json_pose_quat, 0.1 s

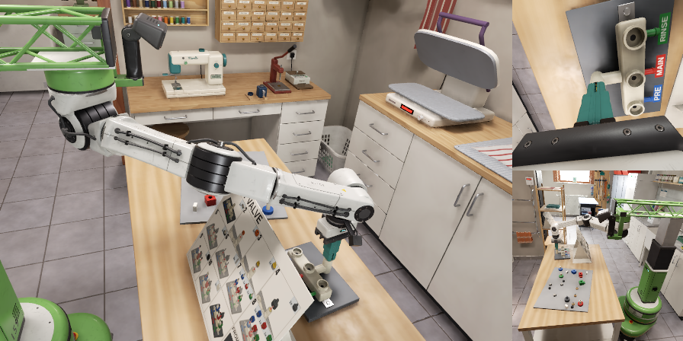R 903 -277 78, 0 0 -100, -99 -16 0, 2. Base. Camera 466 -865 769, 28 80 -53, 95 -29 7
{"arm": {"position": [0.903, -0.277, 0.078], "rotation": [0.001, -0.762, 0.648, 0.000], "gripper": 0.002}, "base": [0.000, 0.000, 0.000]}

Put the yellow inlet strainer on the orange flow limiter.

{"arm": {"position": [0.902, -0.276, 0.078], "gripper": 0.016}}
